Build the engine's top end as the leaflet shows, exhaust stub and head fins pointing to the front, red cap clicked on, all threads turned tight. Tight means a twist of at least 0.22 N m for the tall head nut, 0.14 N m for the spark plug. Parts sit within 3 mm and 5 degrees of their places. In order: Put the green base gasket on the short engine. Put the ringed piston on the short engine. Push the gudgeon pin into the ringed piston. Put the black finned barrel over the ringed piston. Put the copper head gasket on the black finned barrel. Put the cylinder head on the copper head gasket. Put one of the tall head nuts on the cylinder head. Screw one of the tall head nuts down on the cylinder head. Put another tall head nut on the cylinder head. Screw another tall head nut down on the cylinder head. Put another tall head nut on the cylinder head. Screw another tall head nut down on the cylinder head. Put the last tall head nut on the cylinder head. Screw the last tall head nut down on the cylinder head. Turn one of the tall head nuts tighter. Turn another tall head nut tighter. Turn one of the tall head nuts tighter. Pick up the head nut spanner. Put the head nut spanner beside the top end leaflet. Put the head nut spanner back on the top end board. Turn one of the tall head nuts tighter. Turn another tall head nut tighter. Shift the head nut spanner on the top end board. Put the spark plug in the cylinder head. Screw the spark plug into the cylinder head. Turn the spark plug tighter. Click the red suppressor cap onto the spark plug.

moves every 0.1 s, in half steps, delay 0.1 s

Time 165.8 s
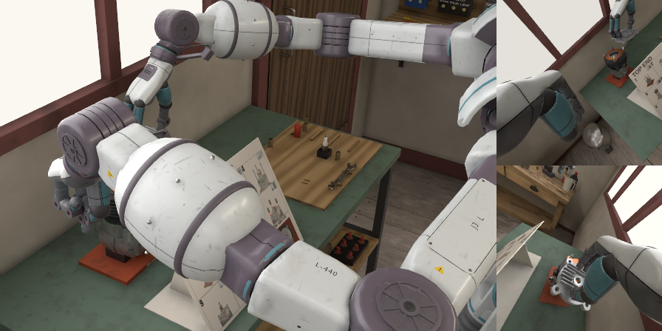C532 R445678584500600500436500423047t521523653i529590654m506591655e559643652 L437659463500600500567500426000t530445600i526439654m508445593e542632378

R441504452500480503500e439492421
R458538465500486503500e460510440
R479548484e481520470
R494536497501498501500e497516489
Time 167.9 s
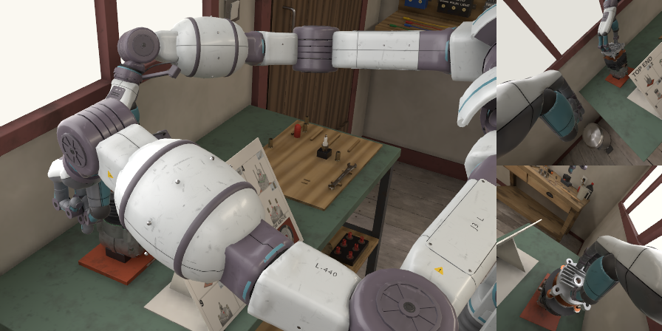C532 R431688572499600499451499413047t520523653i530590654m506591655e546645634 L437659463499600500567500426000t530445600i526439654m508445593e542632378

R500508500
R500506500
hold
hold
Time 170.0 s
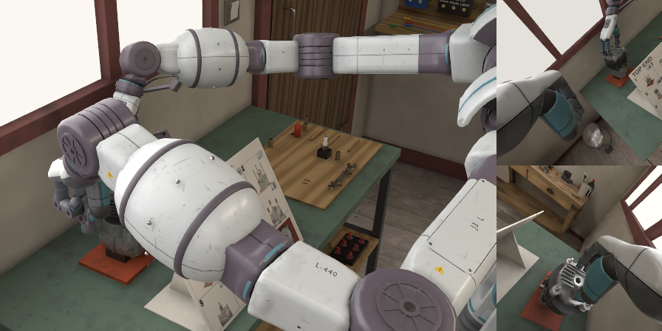C532 R431695572499600500450499413047t521523653i530590654m506591655e547649633 L437659463499600500567500426000t530445600i526439654m508445593e542632378

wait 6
Rt502520497i500488498m500492498
Rt500503500i500498500m500499500
Rt500499500i500501500m500501500
R501500501499500499500
Rt500500499i500501500m500501500
Rt500499500i500501500m500501500
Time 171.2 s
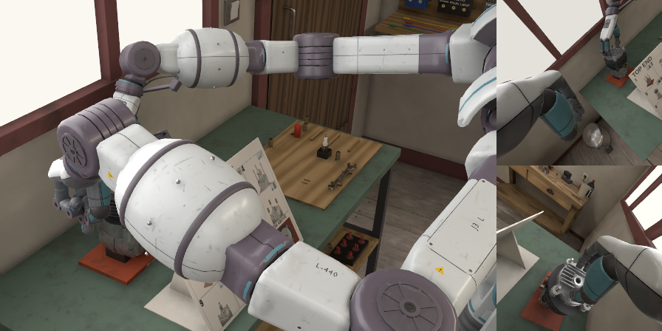C532 R432695573499600500450499413051t521521653i530592655m506593655e547649633 L437659463499600500567500426000t530445600i526439654m508445593e542632378

Rt500496500i500504500m500504500
Rt501493500i500508500m500508500
Rt501494500
Rt501497500i500503500
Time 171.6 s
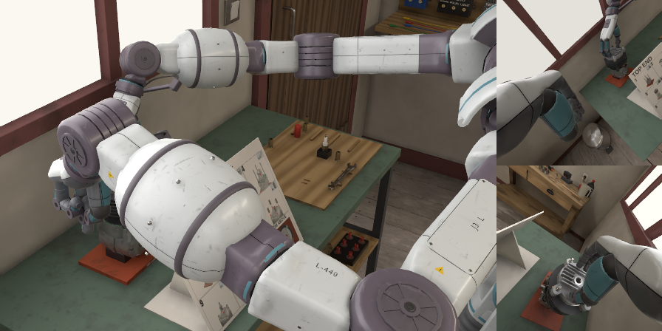C532 R432695573499600500450499413061t521517653i530598655m506598655e547650633 L437659463499600500567500426000t530445600i526439654m508445593e542632378

Rt500501500m500501499
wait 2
Rm500499500
L500500500
hold
R500498500
R500492500
R500484500
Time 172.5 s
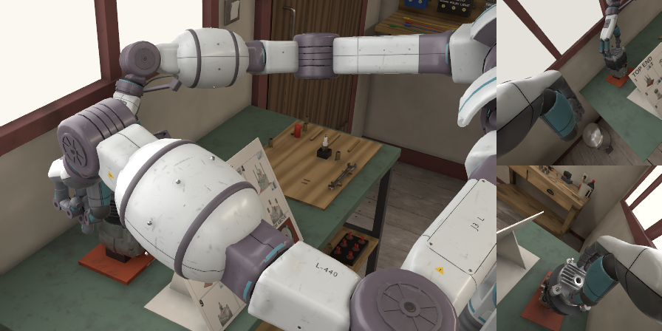C532 R432695573499600500450499413063t521516653i530599655m506599654e547650633 L437659463499600500567500426000t530445600i526439654m508445593e542632378

R500476500
R500472500
R500468500
R500472500
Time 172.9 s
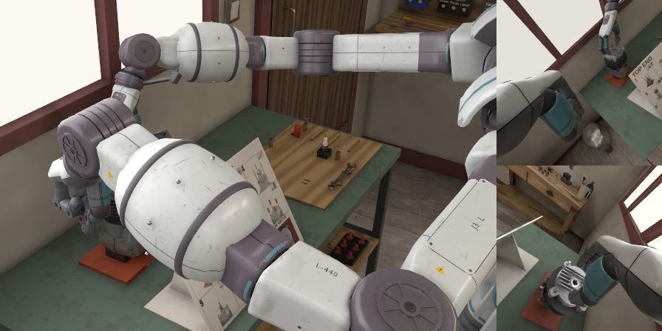C532 R432691573499600500450499413063t521516653i530599655m506599654e547648633 L437659463499600500567501426000t530445600i526439654m508445593e542632378

R500482500
hold
hold
hold
hold
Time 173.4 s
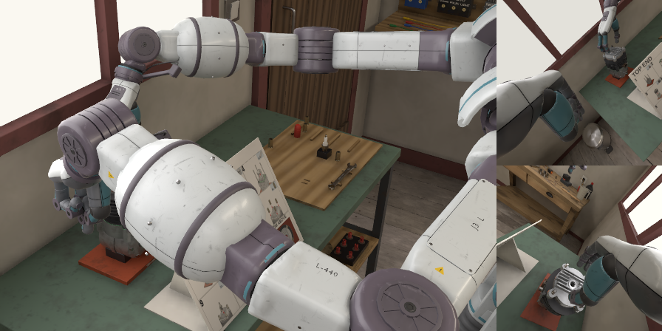C532 R432687573499600500450499413063t521516653i530599655m506599654e546646633 L437659463499600500567500426000t530445600i526439654m508445593e542632378

Ri500501500
Rt500495501i499507501m500490497
Rt500484501i496518501m501473482
Rt500479501i493521500m502461459
Rt501479499i493519498m503466445
Rt500484497i495514497m502482463
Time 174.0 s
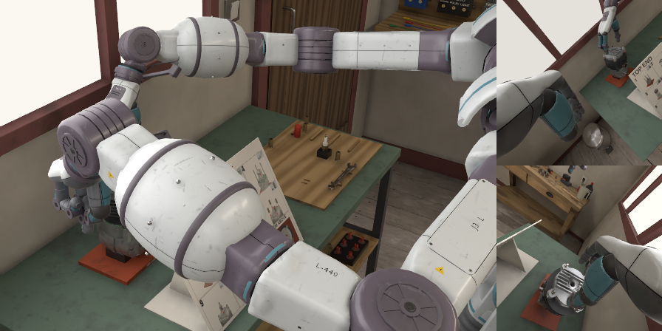C532 R432687573499600500450499413071t521503655i526616656m506572636e546646633 L437659463499600500567501426000t530445600i526439654m508445593e542632378

hold
Rm500499493
hold
Rt500499500
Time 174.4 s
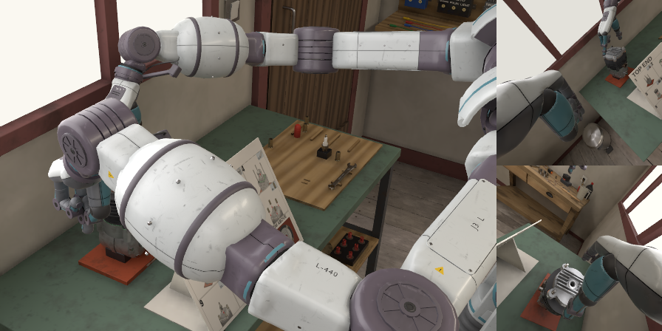C532 R432687573499600500450499413083t521487652i522628653m508554598e546646633 L437659463499600500567500426000t530445600i526439654m508445593e542632378

hold
hold
R503474505t500505501i500499500
R509452516t500509501i500496501
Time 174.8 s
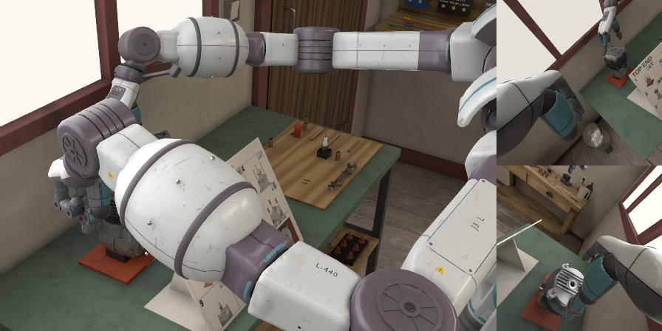C532 R432687573499600500450499413085t521486652i522628653m508554593e546646633 L437659463499600500567500426000t530445600i526439654m508445593e542632378

R529464545501504501500t500511501i500493501e530484551
R552500574500508500500t500511501i500493500e555506576
R563518594499508499500t500511500i500493499e570520587
R563518597497508500500t500511500i500495498e572520581
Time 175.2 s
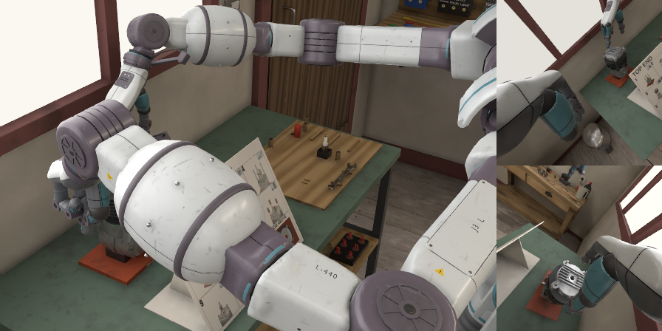C532 R437681581498600501448500415068t522498653i522617656m508554593e552644643 L437660462500600500567501426000t530445600i526439654m508445593e542632378

R562520593499508499500t500511500i500494499e575518575
R562520590499508499500t500511500i500493500e576516571
R562520590499508499500t500511500i500490500e576514565
R562518593499508499500t500510500i500489500e577510561
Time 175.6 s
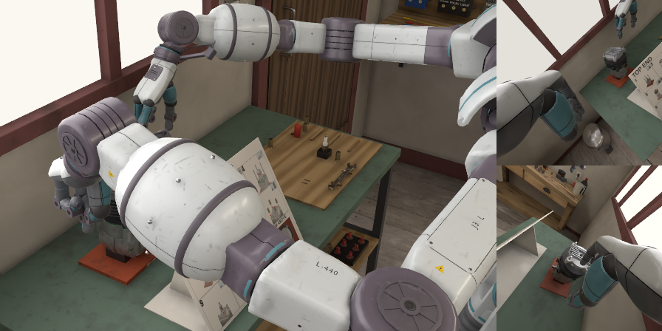C532 R450685601498600500443499418051t521511653i522609655m508554593e568648660 L437659463499600500567501426000t530445600i526439654m508445593e542632378

R562518593499508499500t500509500i500489500e578508557
R563520591499508499500t500509500i500489500e578508551
R563520591500508500500t500508500i500489500e579506547
R560518592500508500500t500509500i501489500e579502544
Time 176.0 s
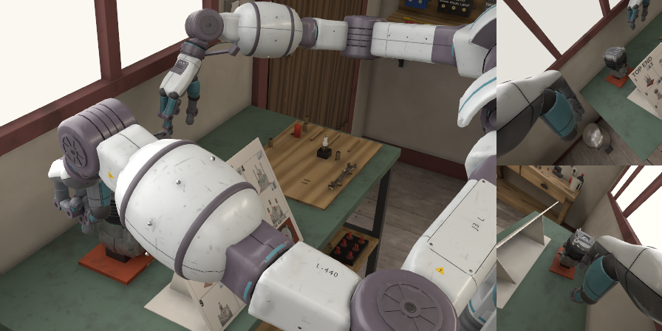C532 R462689617498600499439498421034t521521653i522597655m508554593e584650672 L437659463499600500567501426000t530445600i526439654m508445593e542632378

R562522590499506499500t500509500i501489500e577500540
R562522590499506499500t500508500i501495500
R562516593500508500500t500503500i500495500
R562518593500508500500t500500499i500498500
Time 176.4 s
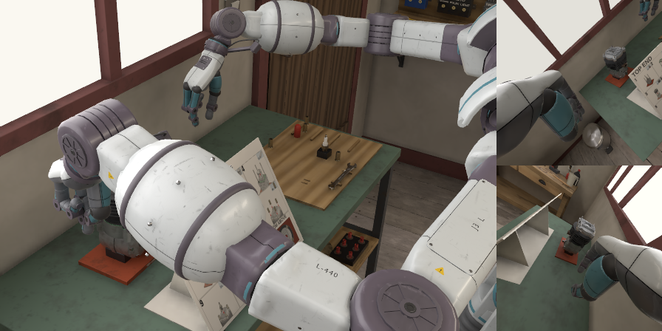C532 R475693637497600499435497424017t521531653i523584655m508554593e601650681 L437660463499600500567501426000t530445600i526439654m508445593e542632378

R563522591499508499500t501506498i501491498m500500498
R560518592499508499500t500501500i500499500m500501500e571488523
R560520592501508499500t500503500i500496499m500500499e569484522
R560520592500508500500t500508498i501491498m500500497e568486518
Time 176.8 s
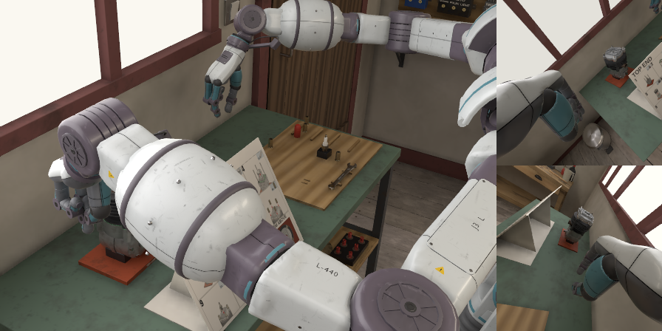C532 R488697656497600498430497428010t522536652i523578654m508554592e617650687 L437659463499600500567501426000t530445600i526439654m508445593e542632378

R564522590499508499500t500499500i500502500m500500501
R562518593499508499500
R563520591500508500500
R562520590500508500500
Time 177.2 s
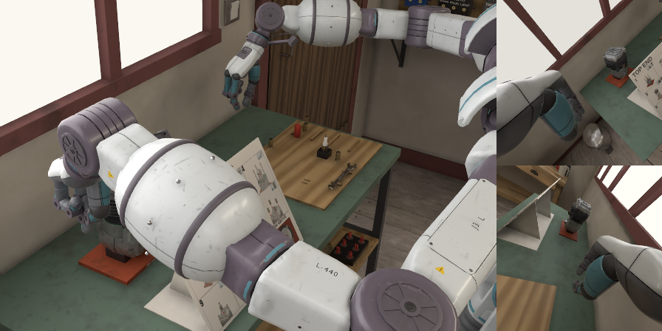C532 R502701678497600498426497433008t522537652i524578654m508554592e631647690 L437659463499600500567501426000t530445600i526439654m508445593e542631378

R560518592500508500500
R560520592500508500500e546482506
R560520589500508500500
R558516585501508499500
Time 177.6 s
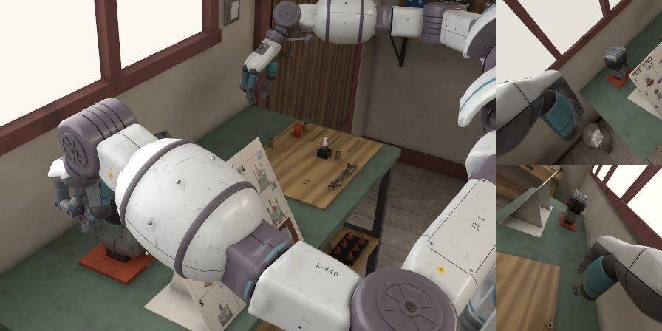C532 R513705695496600498423496437012t522535653i523581654m508555593e642645691 L437659463499600500567501426000t530445600i526439654m508445593e542632378

R548516570500506497500
R534512549500506500500
R517506526
hold
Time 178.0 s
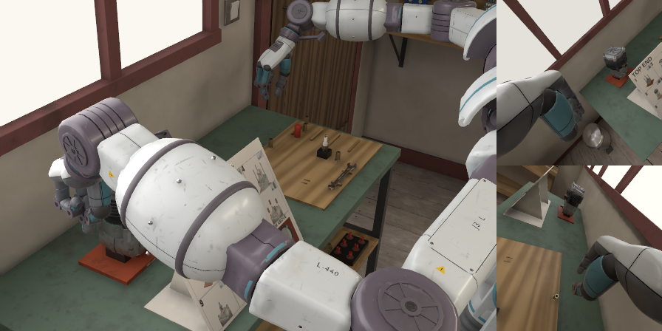C532 R525708712496600498419496441012t522535653i523581654m508555593e648643692 L437659463499600500567501426000t530445600i526439654m508445593e542632378

hold
hold
hold
hold
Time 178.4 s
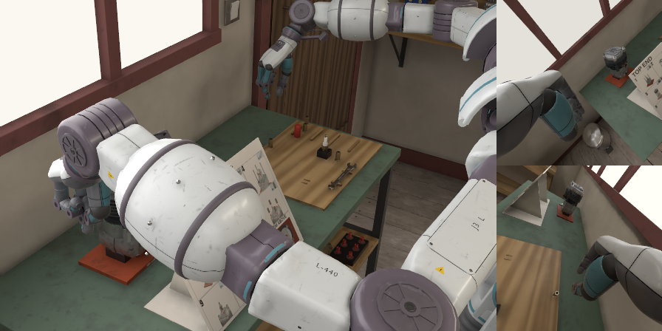C532 R526708713496600498419496442012t522535653i523581654m508555593e649643692 L437659463499600500567501426000t530445600i526439654m508445593e542632378

R500510500499500499500 L500508500e496508502
R503528500500500497500e497532500 L499528501500500497500e492534503
R504548498498500496500e499560501 L499550501498500496500e489560503
R501558499e501574501 L497558500e489572501
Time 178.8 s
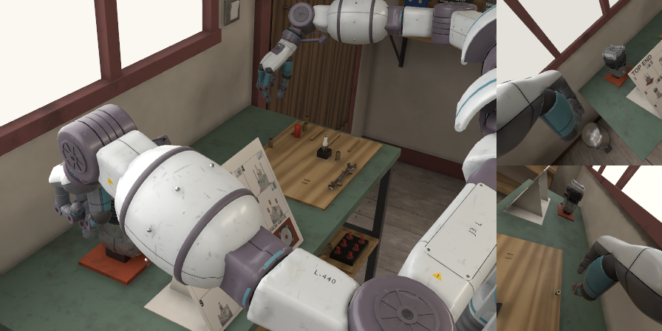C532 R526711713497600498419497442012t522535653i523581654m508555593e649645692 L437662463500600500567500426000t530445600i526439654m508445593e542634378

R500558500e501576501 L499558499e493574499
R501548501e504566501 L500548500e493566499
R501538501e503558503 L503540500e493558499
R500538500e503558503 L501538499e493558499
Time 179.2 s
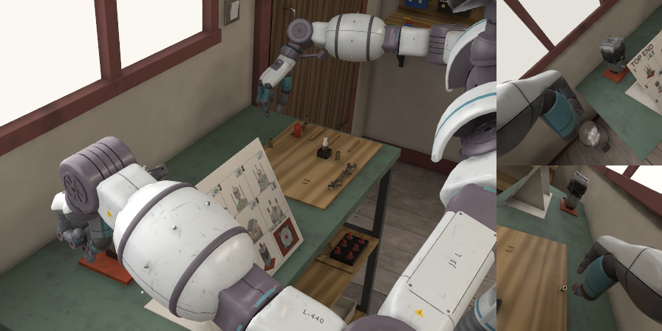C532 R527725713498600497419497442012t522535653i523581654m508555593e649661692 L437676463501600499567499426000t530445600i526439654m508445593e540649378

R500540500e501560501 L501538499e494560500
R499534501e501554501 L500534500e494556500
R499530501e501552501 L500530500e494552500
R499534501501500501500e501560499 L500534500501500501500e494556500
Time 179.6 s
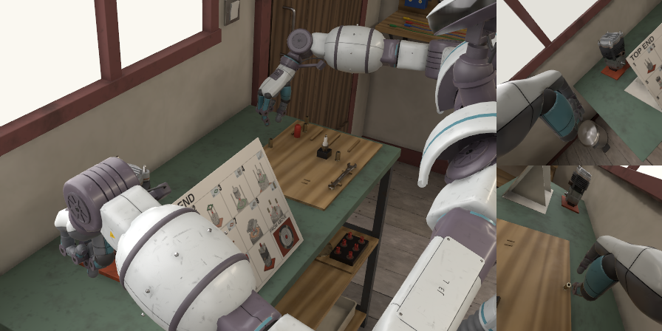C532 R526732713498600498419497442012t522535653i523581654m508555593e650673693 L437683463501600500567499426000t530445600i526439654m508445593e539661378

R497536500e500568497 L500534500e495562503
R497528500500500503500e500566497 L500526500e492562506
Re498556496 L500514500499500501500e490552508
R499502501 L500502500e495532506
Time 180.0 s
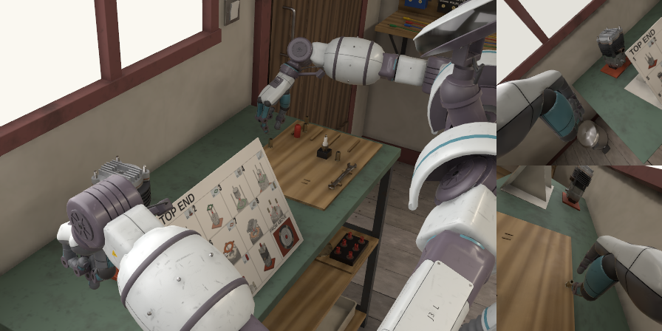C532 R526739713497600498419496442012t522535653i523581654m508555593e650686692 L437689463500600500567500426000t530445600i526439654m508445593e538673379

Re498516496
R500500500
hold
hold
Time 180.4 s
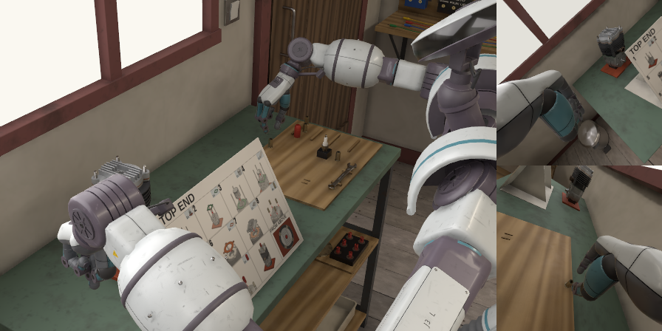C532 R526738713497600498419496442012t522535653i523581654m508555593e650691692 L437689463499600500567500426000t530445600i526439654m508445593e537677380

R500504500500504500500
R500504497500506500500
R500504497500506500500
hold
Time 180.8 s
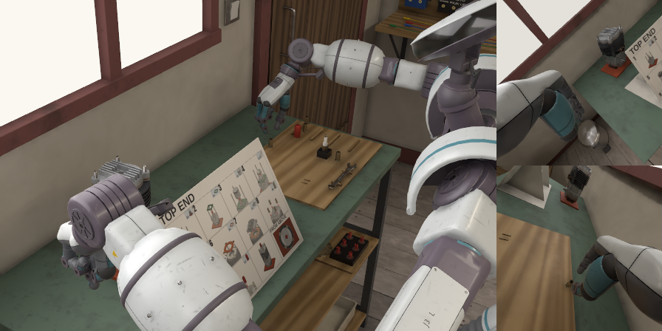C532 R526739713497600498417496444012t522535653i523581654m508555593e650690692 L437689463499600500567500426000t530445600i526439654m508445593e537677380

hold
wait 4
R501502501
hold
hold
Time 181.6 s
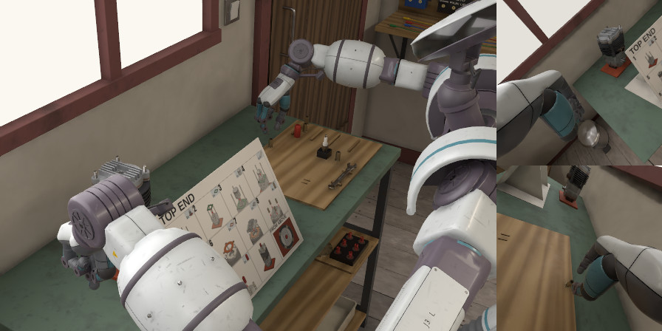C532 R526739713496600498417496445012t522535653i523581654m508555593e651690692 L437689463499600500567500426000t530445600i526439654m508445593e537677380

hold
R501512499500492500500
R501524499501484499500
R500534497501486499500
R499534499500492500500
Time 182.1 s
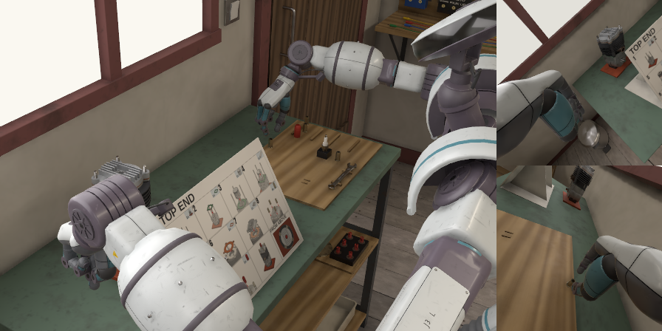C532 R526741713497600498420496440012t522535653i523581654m508555593e649692691 L437689463499600500567500426000t530445600i526439654m508445593e537677380

R500532500
R500528500
R501518499
hold
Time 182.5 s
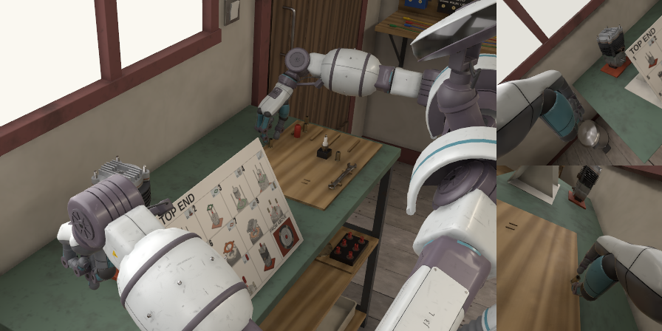C532 R526748713497600498422496437012t522535653i523581654m508555593e648696690 L437689463499600500567500426000t530445600i526439654m508445593e537677380

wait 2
Rt500500501
Rt500504501i500497501
Rt500504500
Rt500506500i500496500
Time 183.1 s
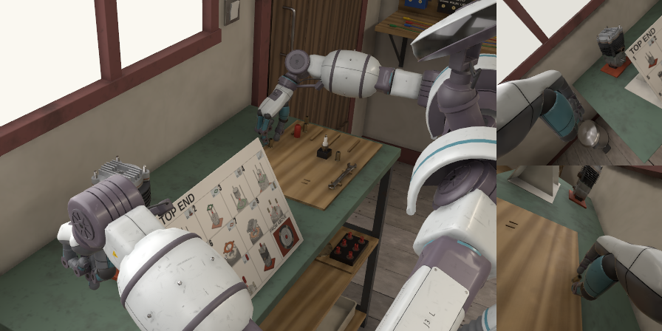C532 R526749713497600498422496437012t522535653i523581655m508555593e648696690 L437689463499600500567500426000t530445600i526439654m508445593e537677380

Rt500506500i501494500
Ri501494500
Rt500505500i501495500
Rt499505500i500496500
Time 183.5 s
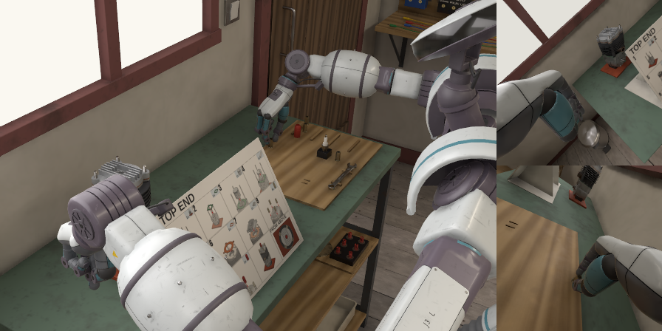C532 R526749713497600498422496437002t522542654i524574655m508555593e648696690 L437689463499600500567500426000t530445600i526439654m508445593e537677380

Rt500504499i500496499m500500499
Rt500507497i501491497m500500496
R500502500t501511495i502487495
Rt501512496m500500496
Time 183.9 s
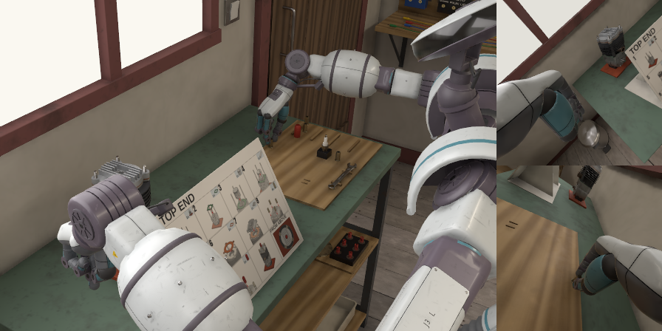C532 R526749712497600498422496437000t521544654i524573656m508555593e648696690 L437689463499600500567500426000t530445600i526439654m508445593e537677380

Rt502513496m500500496
Rm500500496
Rm500500496
hold
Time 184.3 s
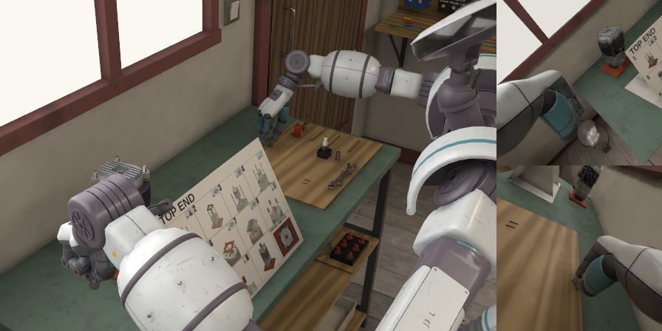C532 R526749713497600498422496437000t521544653i524572655m509555587e648696690 L437689463499600500567500426000t530445600i526439654m508445593e537677380

Rm500500496
R499496499
R494474495m500500496
R488450486
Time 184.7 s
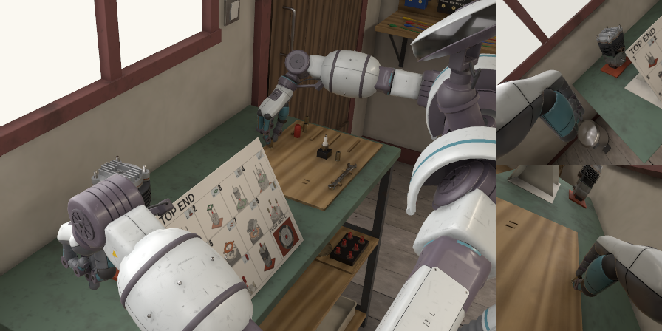C532 R526749712497600498422496437000t521544653i524572655m509555582e648696690 L437689463499600500567500426000t530445600i526439654m508445593e537677380

R469444459500504500500m500501497
R450452433499506499500
R439458418499506499500
R435458417500506500500e462508501
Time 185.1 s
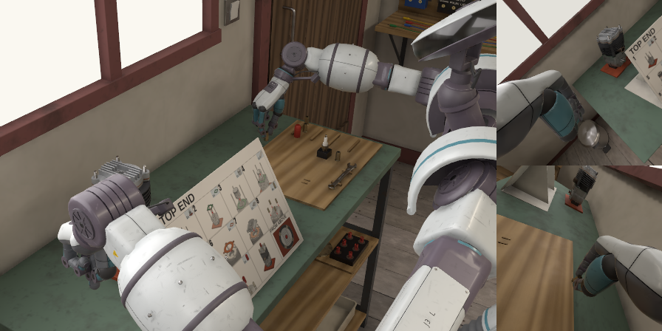C532 R522740707497600498421497439000t521544653i524572655m509555579e645695691 L437689463499600500567500426000t530445600i526439654m508445593e536677380

R436458418500506500500
R436458418499506501500
R438458420499508501500
R439458418500508503500
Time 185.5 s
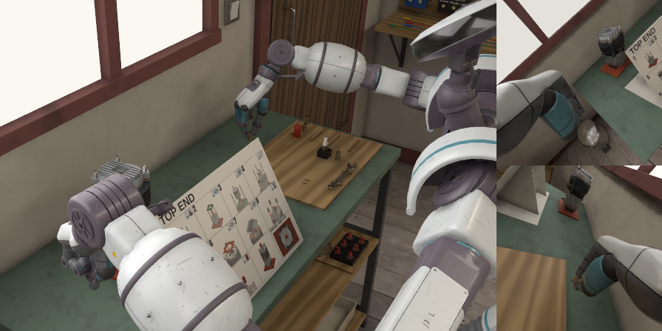C532 R507730687498600498418497443000t521544653i524572655m509556579e636697690 L437689463500600499567500426000t530445600i526439654m508445593e536678380

R437460417501506501500
R437460417500506500500
R436458418499506501500
R438458420499506501500
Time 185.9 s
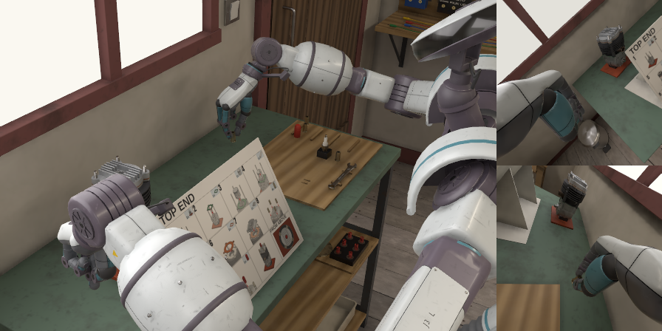C532 R495723672498600499416497447000t521544653i524572655m509556579e622701688 L437689463500600499567500426000t530445600i526439654m508445593e536678380

R436458418499506501500
R436458418500506500500
R437458417501508501500
R439458418501508501500
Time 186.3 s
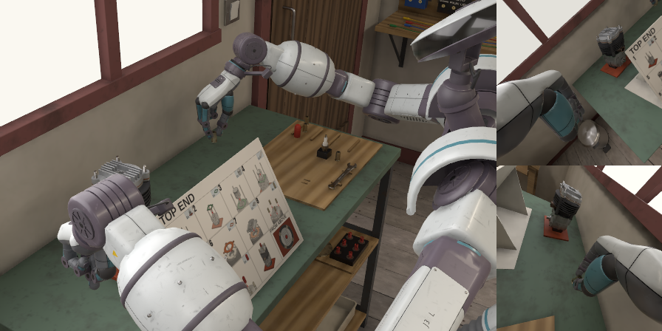C532 R481713653498600498413497451000t521544653i524572655m509556579e605703684 L437689463500600499567500426000t530445600i526439654m508445593e536678380

R439458418501506501500
R438458420499506501500
R437460417499506501500t503513497i502489497e417486466
R436460418501506501500
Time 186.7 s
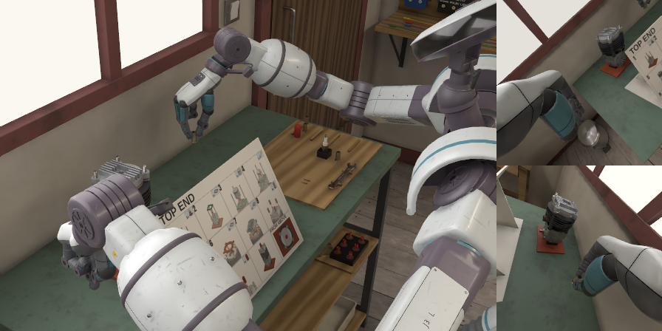C532 R468704636498600498410497456000t521544653i524572655m509556579e587703677 L437689463500600499567500426000t530445600i526439654m508445593e536678380

R438458420501506501500
R439458418499508501500
R439458418499508501500
R437458417501506501500
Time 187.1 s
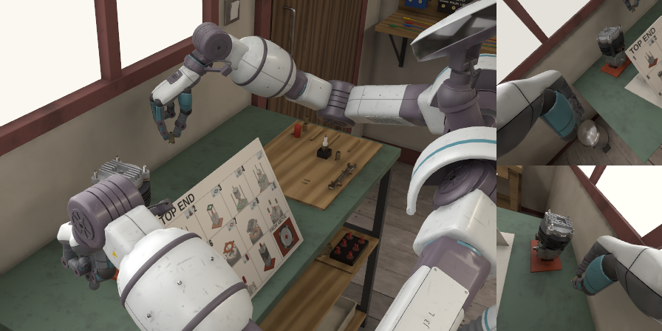C532 R455696619498600498408497460000t522545653i524573655m509556579e569699668 L437689463500600499567500426000t530445600i526439654m508445593e536678380

R437458417501506501500
R437458417500506503500
R439460418500506503500
R438460420501508501500
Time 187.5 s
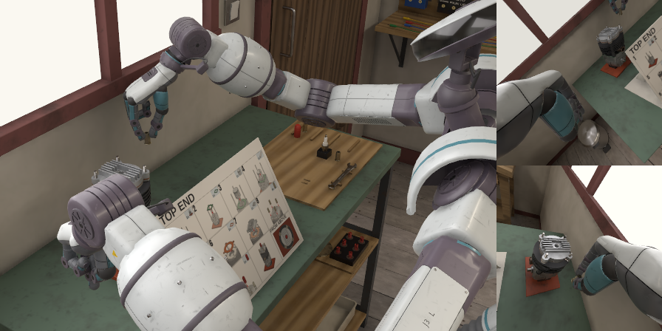C532 R441687601498600498407497465000t522545653i524573655m509556579e552693656 L437689463500600499567500426000t530445600i526439654m508445593e536678380

R438458420501508501500
R439458418500506503500
R439458418500506503500e441452434
R439468421500506503500
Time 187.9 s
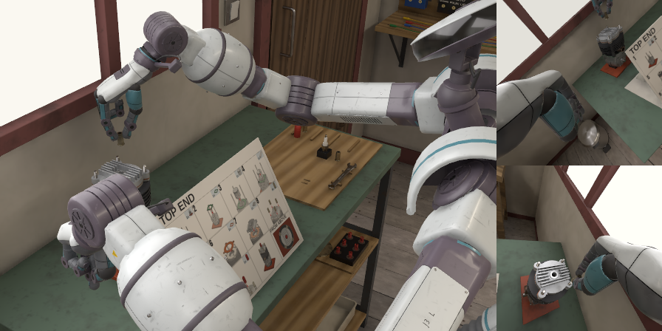C532 R428678584498600499405497469000t522545653i524573655m509556579e538685642 L437689463500600499567500426000t530445600i526439654m508445593e536678380

R450504436500506503500
R465544452
R482562478
R493554496
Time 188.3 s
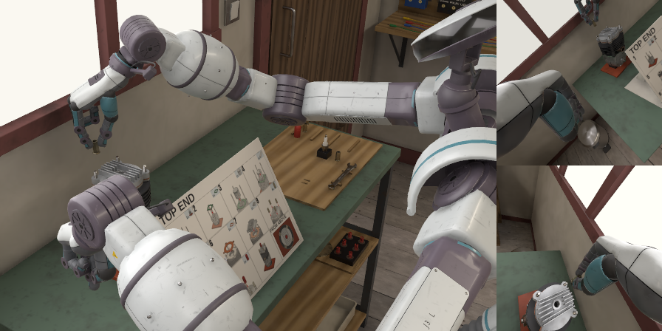C532 R418678570497600499404497473000t522545653i524573655m509556579e530680629 L437689462500600500567500426000t530445600i526439654m508445593e536678380

R500534503
hold
hold
R500500500500502500500
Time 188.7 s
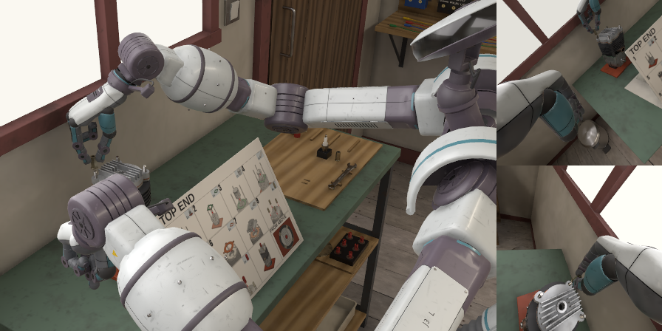C532 R417686570497600499404496473000t522545653i524573655m509556579e531685629 L437689463499600500567500426000t530445600i526439654m508445593e536678380

hold
hold
hold
hold
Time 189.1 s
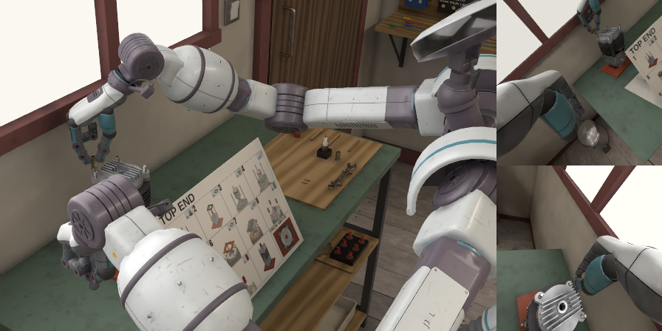C532 R417686570497600499404496474000t522545653i524573655m509556579e531685629 L437689463500600500567500426000t530445600i526439654m508445593e537678380

hold
R500504500500500497500
R499508501
R497512503500498497500
R499512501
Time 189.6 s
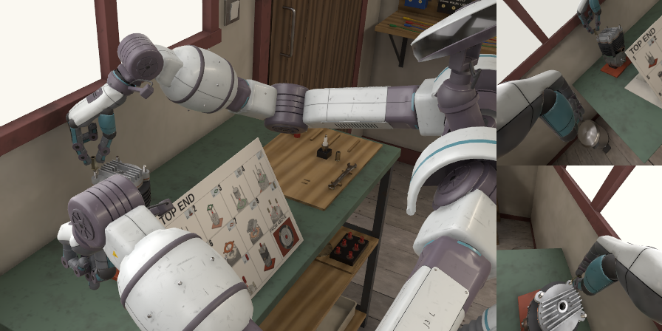C532 R417687570498600499404497474000t522545653i524573655m509556579e531685629 L437689463499600500567500426000t530445600i526439654m508445593e537678380

R500510500499500499500
R500508500
R501508501
R501510501
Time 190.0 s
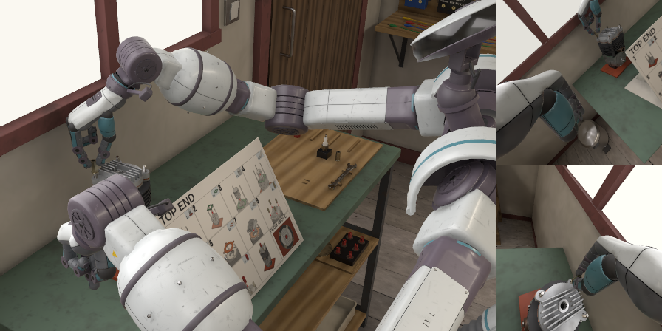C532 R417689570499600498404498473000t522545653i524573655m509556579e531686629 L437689463499600500567500426000t530445600i526439654m508445593e537678380

R500510500
R500510500
R500508500
hold
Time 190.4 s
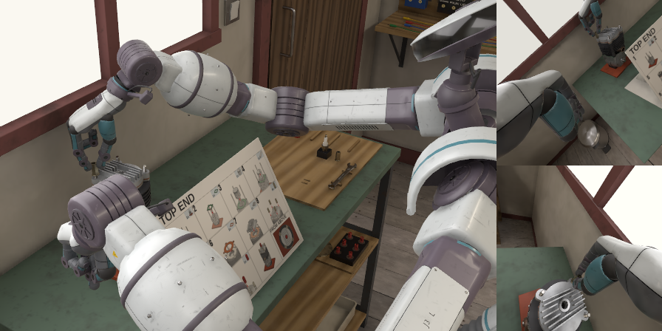C532 R417691570499600498404498473000t522545653i524573655m509556579e532687629 L437689463499600500567500426000t530445600i526439654m508445593e537678380

R500500500
R499500501
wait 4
Rt502508497i501491497
Rt500502499i500498499
Rt500499500i500501500
hold
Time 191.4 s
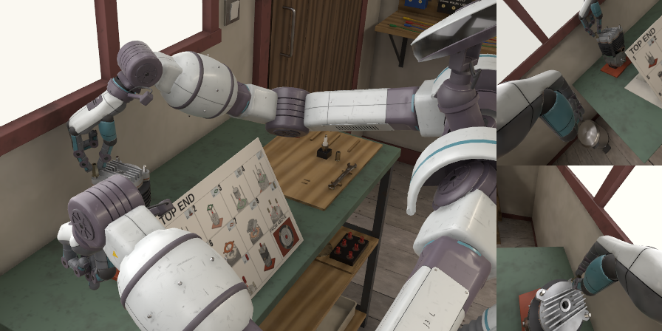C532 R417691570499600498404498473001t523543653i524572655m509556579e532687629 L437689463499600500567500426000t530445600i526439654m508445593e537678380

Ri500501500
Rt500499500i500501500
Rt500498500i500502500
Ri500502500
hold
Rm500498504
Rt499501500i499499500m500499504
R501496496500500503500m500499509
